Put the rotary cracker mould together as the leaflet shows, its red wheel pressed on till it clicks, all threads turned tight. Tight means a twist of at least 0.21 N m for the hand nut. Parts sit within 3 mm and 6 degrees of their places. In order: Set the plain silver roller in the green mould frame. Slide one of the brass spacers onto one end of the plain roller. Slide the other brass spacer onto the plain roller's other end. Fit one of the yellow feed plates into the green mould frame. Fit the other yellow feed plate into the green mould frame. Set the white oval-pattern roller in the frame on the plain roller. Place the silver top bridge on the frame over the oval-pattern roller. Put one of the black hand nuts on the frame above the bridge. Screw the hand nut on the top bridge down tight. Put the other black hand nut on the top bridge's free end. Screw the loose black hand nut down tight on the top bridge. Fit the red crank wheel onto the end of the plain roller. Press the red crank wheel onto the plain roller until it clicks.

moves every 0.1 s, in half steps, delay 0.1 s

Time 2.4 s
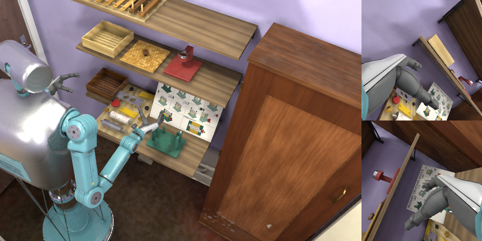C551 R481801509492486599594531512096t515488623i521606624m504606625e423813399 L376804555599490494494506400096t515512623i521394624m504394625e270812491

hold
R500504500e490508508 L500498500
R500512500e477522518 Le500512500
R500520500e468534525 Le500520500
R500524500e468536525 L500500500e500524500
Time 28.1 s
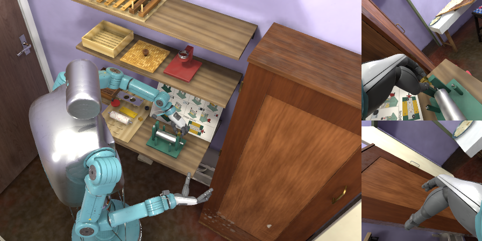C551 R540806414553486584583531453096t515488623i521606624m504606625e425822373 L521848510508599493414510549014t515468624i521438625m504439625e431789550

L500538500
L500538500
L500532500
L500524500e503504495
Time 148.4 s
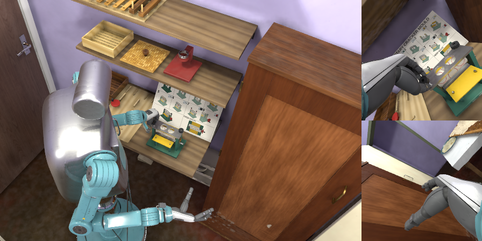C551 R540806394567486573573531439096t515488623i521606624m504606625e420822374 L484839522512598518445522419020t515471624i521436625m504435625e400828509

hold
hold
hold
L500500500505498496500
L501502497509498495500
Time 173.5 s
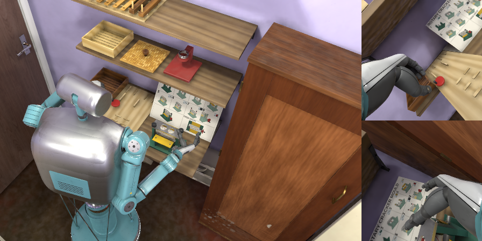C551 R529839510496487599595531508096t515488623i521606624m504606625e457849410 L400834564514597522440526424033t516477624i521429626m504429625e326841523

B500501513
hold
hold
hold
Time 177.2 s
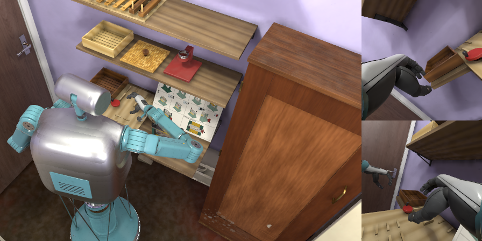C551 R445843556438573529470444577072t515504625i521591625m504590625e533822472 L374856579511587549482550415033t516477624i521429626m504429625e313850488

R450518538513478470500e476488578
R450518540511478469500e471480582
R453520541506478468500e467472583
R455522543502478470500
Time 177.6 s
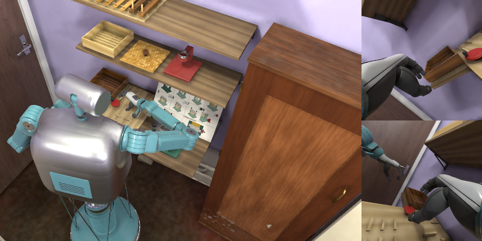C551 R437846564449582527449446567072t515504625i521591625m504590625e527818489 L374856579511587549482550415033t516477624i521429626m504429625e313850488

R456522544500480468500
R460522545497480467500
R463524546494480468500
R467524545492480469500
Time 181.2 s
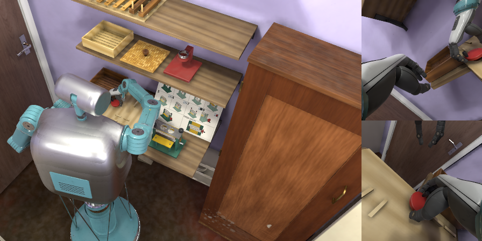C551 R421875587501600500409501541055t515510625i521580625m504581625e481812521 L374856579511587549482550415015t515469624i521440626m504439625e313850488

Rt500499500i500500501m500495500 Lt500496500i500507500m500505500
Rt500507500i500496500m500498500 Lt500495500i500507499m500505500
Rt501525496i500485497m500493498 Lt500495500m500505500
Rt503542489i499475493m500488496 Lt500495500m500505500
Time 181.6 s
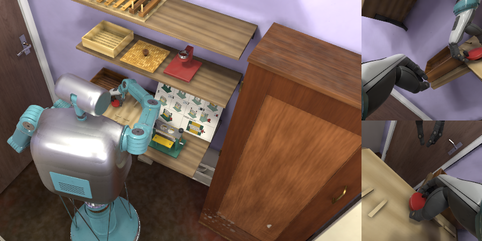C551 R421875587501600500409501541053t515511625i521578626m504578626e481812521 L374856579511587549482550415004t515465624i521448626m504444625e313850488

Rt504546486i499472492m500485495 Lt500495500m500505500
R501484497499502503500t504546484i499470491m500483495 Lt500495500
R504456492497506505500e534476501 Lt500496498i500503499m500502499
R509440482496514512500e558472497 Lt502482493i499512495m501506497
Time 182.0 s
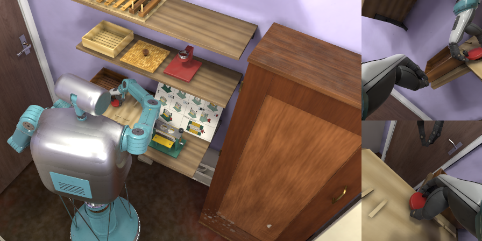C551 R421873587499600499409500542049t515513624i521577625m503578625e484810522 L374856579511587549482550415000t515460625i521449625m504449625e313850488

R513446470492522520500t504545485 Lt502477490i498516493m501508496
R518458460487526523500 Lt502486495i499510496m500504498
R521462457487526523500 Lt501496498i498503499m499500500
R523462456487526525500 Lt500501500i497500500m500499501
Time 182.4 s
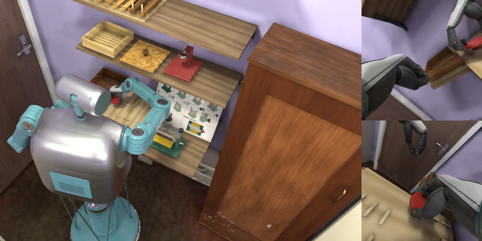C551 R423862580485599494417491556049t515513624i522577625m503578625e500807517 L374856579511587549482550415000t515456623i524451625m504452624e313850488

R527464455486528526500 Li498501500
R528466452486528526500
R530466450487528525500
R533466449487526525500 Li500502499
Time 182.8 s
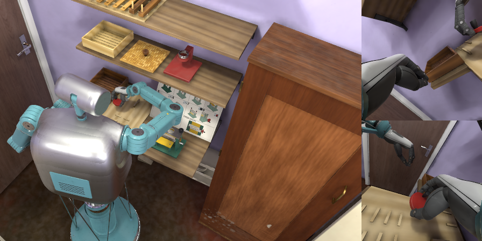C551 R429853569464593490435482574049t515513624i522577625m503578625e515807507 L374856579511587549482550415000t514458624i521449626m504451625e313850488

R537470447486526526500e565492442
R538472445485528524500e561492437
R540472444487528523500e557496430
R541472442487526525500e554498423
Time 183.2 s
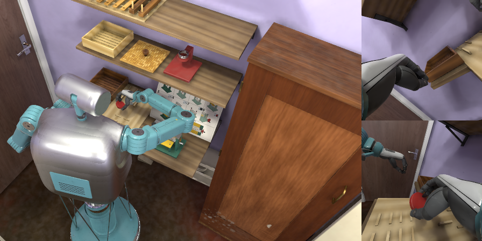C551 R435848559448585491453480586049t515513624i522577625m503578625e529806494 L374856579511587549482550415000t514458624i522449625m504451625e313850488

R545476440486526526500
R547478440486528526500
R550478437487528523500
R553480433487526523500
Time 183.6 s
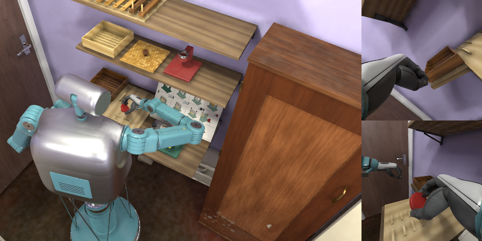C551 R445842546432573496475482595049t515513624i522577625m503578625e539805474 L374856579511587549482550415000t514458624i522449625m504451625e313850488

R555482433487526525500
R559484431486528526500
R564486428486528526500
R550490441489520518500 Le486490509
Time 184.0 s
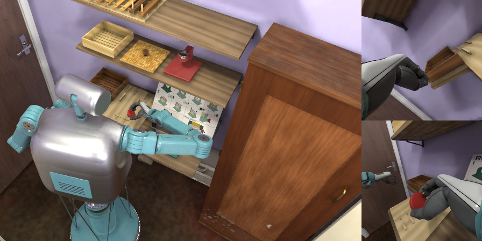C551 R457837532420559505497488599049t515513624i522577625m503578625e544797450 L374856579511587549482550415000t514458624i522449625m504451625e313850488

R524496471495510510500 Le467472526
R503500495499502503500 Le454458539
Le453452541
R498500501 L500500500e457450542
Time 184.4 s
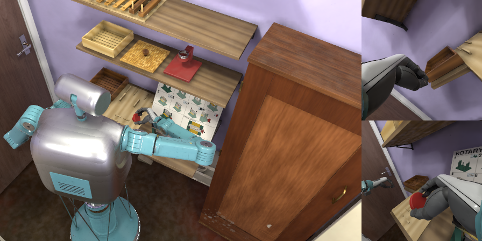C551 R462836527416554509505492600049t515513624i522577625m503578625e545793445 L374856579511587549482550415000t514458624i522449625m504451625e305843494

Le462448543
R504500499 L502500499e469452540
R520500483496506506500i498470491m502482495 L518500492499504496500t500499499e488476527
R540498461494514513500 L538502481497508492500e508504510
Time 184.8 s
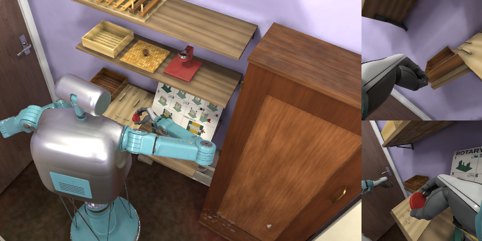C551 R462836526416554509505492600049t515513624i522577625m503578625e544791443 L375856579511587549482550415000t514458624i522449625m504451625e299834502

R550496447492518515500 L552502474496510489500e520520502
R561498437491520518500 L567502467495514485500
R572502427488522521500 L583504464494516483500
R582504424489522523500e473398469 L592506458494518481500
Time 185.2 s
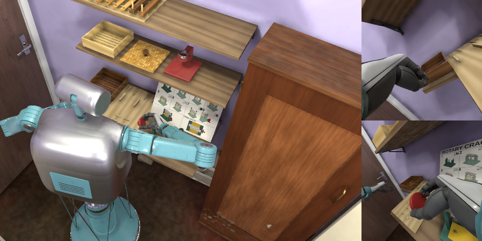C551 R474836515412545518520499598050t515513624i521577625m504578625e541773430 L388857573523586545479549416000t514459623i522450625m504451625e305840502

R586508422490522520500 L593506458494518481500
R589514426491520518500 L593508458493518479500
R590520429491518518500 L593508458493520479500e548532499
R592528435491516518500 L593510456493520479500e549528500
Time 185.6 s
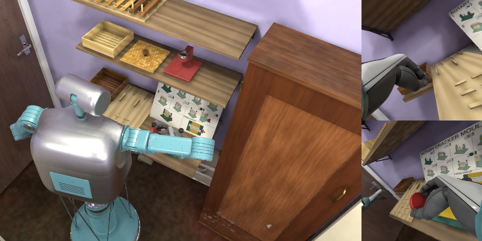C551 R492837500410534529534510593050t515513624i521577625m504578625e537759429 L408858563541584536475549416000t514459623i522450625m504451625e316848501

R591536440492516515500 L593510458494518481500t501498500e552528497
R590546448494514513500 L593512458494518481500e555526494
R591556457495512510500 L593510458493518479500
R585570471494510508500 L593512458493518479500
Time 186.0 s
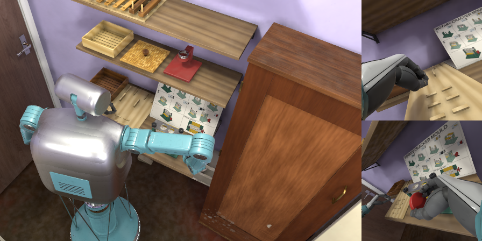C551 R514846487411525538543519588050t515513624i521577625m504578625e539764430 L431860553558578525470549418000t514459624i522450625m504451625e327853500

R578580486494508508500 L593514458493518479500
R565582504496506506500 L592516458494518481500
R548576517499506503500 L592516458494520481500e558514495
R537546536 L592516458493520479500e558510497
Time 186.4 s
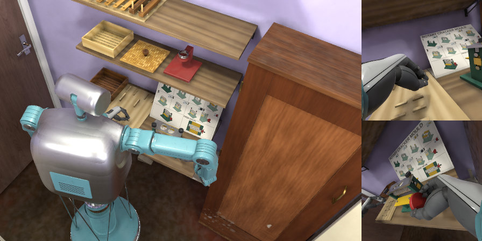C551 R528862486412522542546524585050t515513624i521577625m504578625e543781434 L452863543571569512466549420000t514459624i522450625m504451625e340858498

R534508550 L592518460493518479500e559506499
R536488562 L592522458494518481500e563504493
R538486569 L590526459494518481500e567504486
R527502556 L579532465495512485500e566506476
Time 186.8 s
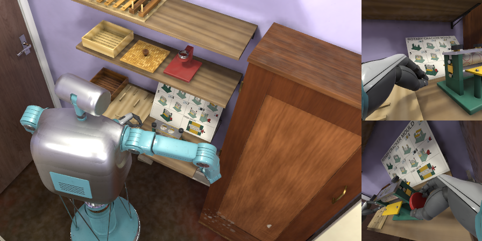C551 R534862497412522542547524585050t515513624i521577625m504578625e543785436 L469867535580560501463550422000t514459624i522450625m504451625e354859496

R512518534 L560534471497506492500e557504470
R499520515 L534524482e537502477
L512510492e515500489
L502502499500500500500e502500499
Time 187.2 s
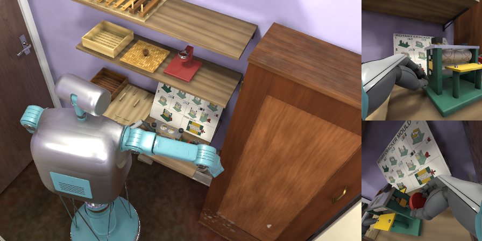C551 R537865503412522542547524585050t515513624i521577625m504578625e544789437 L480872530583556496462551423000t514459624i522450625m504451625e362859492

Le498500501
hold
L498500501
hold
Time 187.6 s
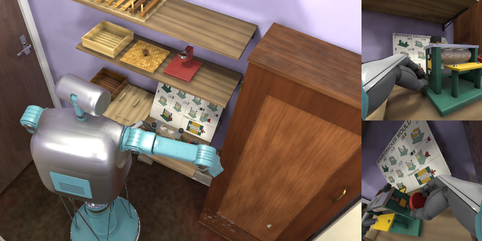C551 R537865503412523542547524585050t515513624i521577625m504578625e544789437 L480872530583556496462551423000t514459624i522450625m504451625e362859492

hold
hold
R501498502497500499500 L504500499
R499494504495500497500 L507500496
R492494507 L509500495
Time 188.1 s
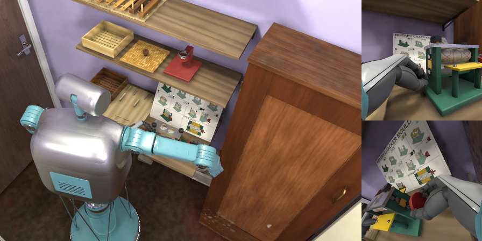C551 R537864504413524542547525584050t515513624i521577625m504578625e544788437 L481872530583556496462551423000t514459624i522450625m504451625e363859491

R484498510 L507500496498500501500
R484500508
R487500506 L505500496
R492504503
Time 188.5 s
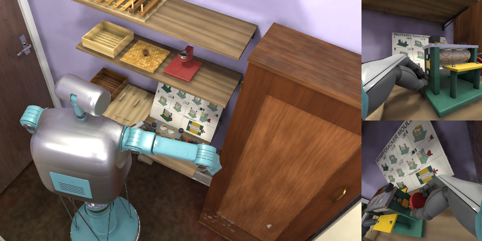C551 R534864505413524542547525584050t515513624i521577625m504578625e544787437 L481872530583556496462550422000t514459624i522450625m504451625e363859491

R497506503
R497508503
R498506501503500501500 Lt500498499
R500508500506500511500
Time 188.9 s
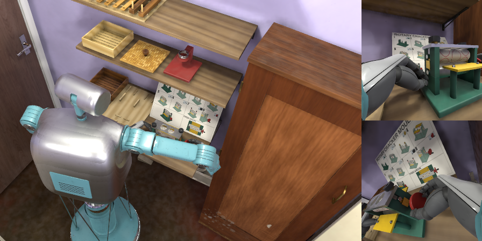C551 R533865506412524542547524585050t515513624i521577625m504578625e544788437 L481872530583556496462550422000t514459624i522450625m504451625e363859491

R502510499510500522500
R500512500513500527500
R497510499513500525500
R498506501508500516500
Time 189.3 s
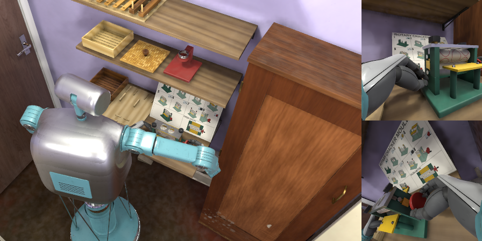C551 R533866506410507543543525586050t515513624i521577625m504578625e543798440 L481872530583556496462550422000t514459623i522450625m504451625e363859491

R498500501
hold
hold
R500500500
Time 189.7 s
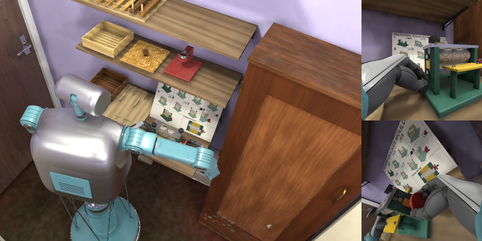C551 R532866506410502543542525587050t515513624i521577625m504578625e543799440 L481872530583556496462550422000t514459623i522450625m504451625e363859491

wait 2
Rt501525495i500484497m500491498 Li500501500
Rt500499500i500499500m500499500 Lt500499499
Ri500501500m500501500
Rt500499500i500502500m500502500
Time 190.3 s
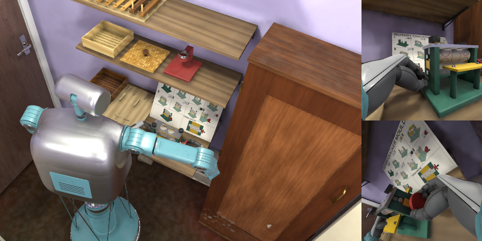C551 R532866506410502543542525587054t515510624i521579625m504579625e543799440 L481872530583556496462550422000t514460623i522451625m504451625e363859491

Rt501500500i500502500m500502500
Rt501499500i500503500m500503500
Rt501493500i500508500m500508500
Rt500490500i500513500m500513500 Lt501498500
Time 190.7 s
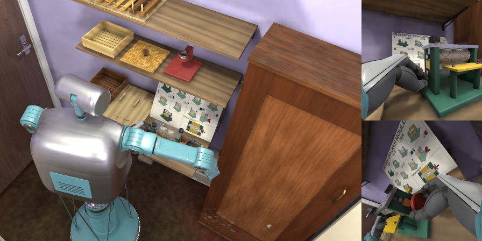C551 R532866506410502543542525587060t515508624i521583625m504583625e543799440 L481872530583556496462550422000t514460623i522451625m504451625e363859491

Rt500492500i500510500m500509500
Rt500497500i500504500m500503500
Lt501497499
Rt500501500
R508500497
R520500491
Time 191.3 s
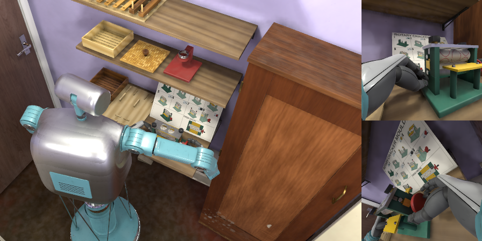C551 R532866506410502543542525587075t515502624i521592625m504591625e543799440 L481872530583556496462550422000t514459623i522451625m504451625e363859491

R532504483501508502500
R540508474501520502500
R535510471501530502500
R523510475501536502500
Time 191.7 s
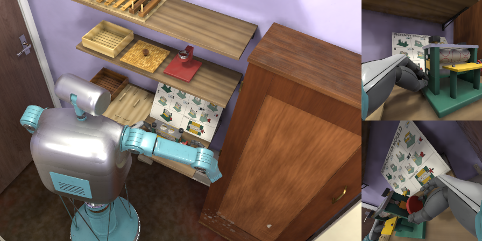C551 R539867502414502551550525583075t515502624i521592625m504591625e543800439 L481872530583556496462550422000t514459623i522451625m504451625e363859491

R511510484501536502500
R505510490501530502500
R502508493501520502500
hold
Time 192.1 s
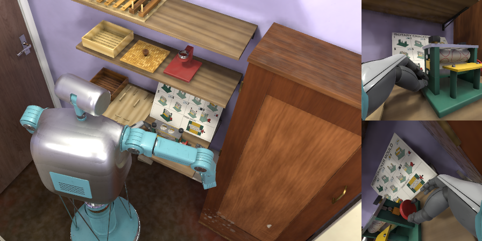C551 R542869500429500570568526569075t515502624i521592625m504591625e543798437 L481872530583556496462550422000t514459623i522450625m504451625e363859491

hold
R500500500500500500500 Lt500498499
hold
R500500500
Rt517510501i501509498m500504500
Rt543532495i502527492m500515500
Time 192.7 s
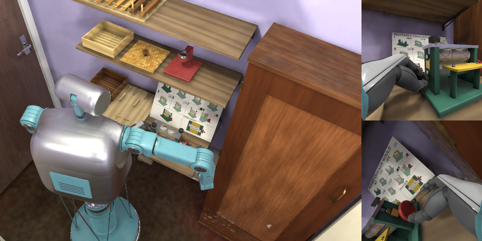C551 R542869500430500572569526567075t516502624i521592625m504591625e543798437 L481872530583556496462550422000t514460623i522451625m504451625e363859491

Rt555557479i504538483m500540493
Rt538574461i504537478m500548484
Rt498575453m501542478 Lt501498500
Rt484548469
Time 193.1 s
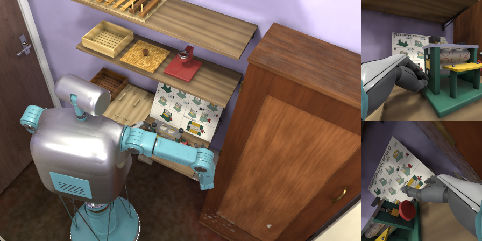C551 R542869500430500572569526567044t576581589i525637604m504642612e543798437 L481872530583556496462550422000t514460623i522451625m504451625e363859491

Rt484520488i501506493m500506495
Rt494502501i497494506m500492506
Rt495488509i491464524m499453521
Rt489474512i491430528m500410502
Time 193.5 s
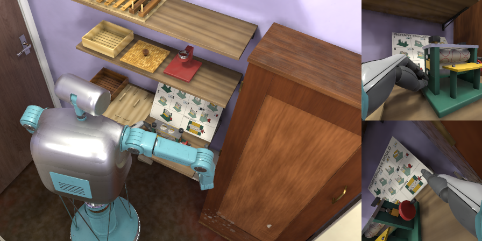C551 R542869500430500572569526567025t559600578i524637604m504644610e543798437 L481872530583556496462550422000t514460624i522451625m504451625e363859491

Rt478461508i495424516m502411468
Rt468455496i500443501m503444453
Rt476470493i501470496
Rt486483495i500490498
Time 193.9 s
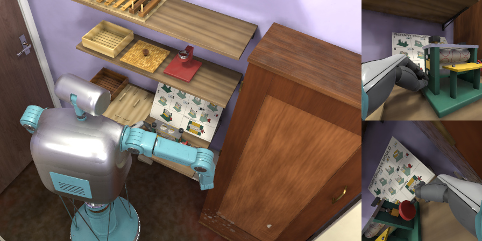C551 R542869500430500572569526567000t528552584i517553626m506545581e543798437 L481872530583556496462550422000t514460624i522451625m504451625e363859491

Rt494493498i500497499m500499494
R498500501t498497498
R485498507t498498499i500498500m500500497
R474498515i500497499
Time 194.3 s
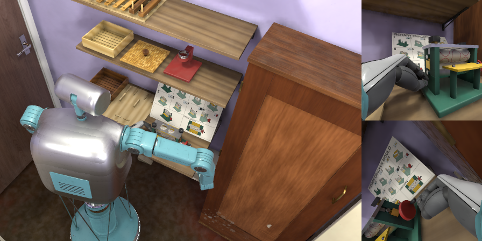C551 R541869500430500572569526567000t522545581i517550625m506544575e543798437 L481872530583556496462550422000t514460624i522451625m504451625e363859491

R466498518i500498500
R468496517
R475496513
R480496509502500499500
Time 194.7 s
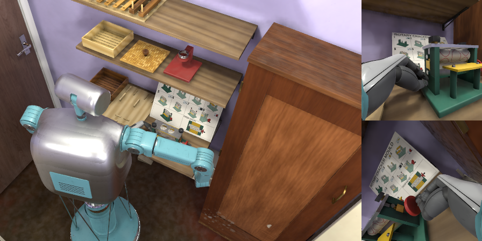C551 R535868503430500572569526567000t521545581i517547624m506544575e543797437 L481872530583556496462550422000t514460624i522451625m504451625e363859491

R482498508 Lt501497499
R480498509
R478500510
R471500514 L505500496499502498500
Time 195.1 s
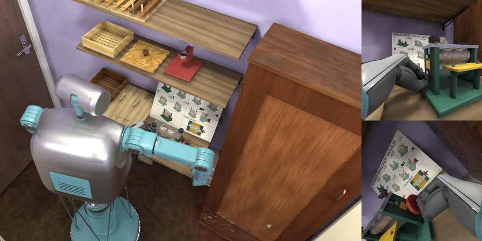C551 R532868504431500572570525567000t521545581i517549625m506544575e543796437 L481872530583556496462550422000t514459623i522451625m504451625e363859491

R466500518501498502500 Lt501498499
R462500519i500499500
hold
Ri500498499 Li500499500
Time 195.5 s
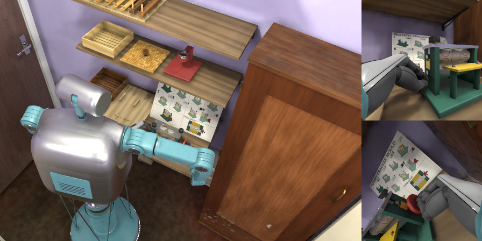C551 R532868504432500574571525566000t521545581i517550625m506544574e543796437 L481872530583555496462550422000t514460623i521451625m504451625e363859492

Ri500497499
hold
Ri500498499 Li501499500
R480500509 Lt501500500i501497501m500498500
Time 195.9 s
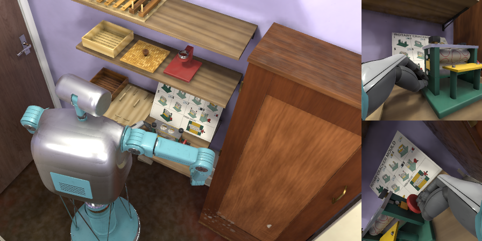C551 R532868505432500574571525566000t521545581i517548625m506544574e543796437 L482872530583555496462550422000t514460623i521451625m504451625e363859492

R511500494 Lt500507501i501490502m500491501
R544496479 L492494501t500515501i502480502m500485501
R571486466i500499500 L472484512t500516501i502483501m500484500
R563462462 L457470523i499487499m500488499
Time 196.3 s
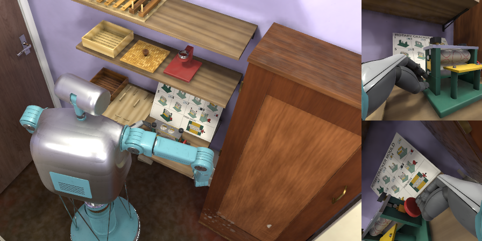C551 R540867501430499572569526567000t521544581i518545624m506544574e543796437 L479871530583555495462550422021t514472624i523435627m504437626e360859493

R533430468i500502501 L453450524t501505500i498495499
R513420468i500502501 L460444520m500497500
R509436463 L470452512e466486543
R507462466 L482468508e477488531
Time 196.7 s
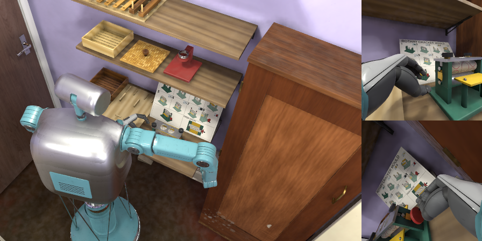C551 R545853493431500572570526567000t521545581i518547624m506544574e543782435 L471861534583555495462550422031t515477624i521430626m504431625e351857502

R504484482 L491484505t500499500i500501500e490494514
hold
hold
hold
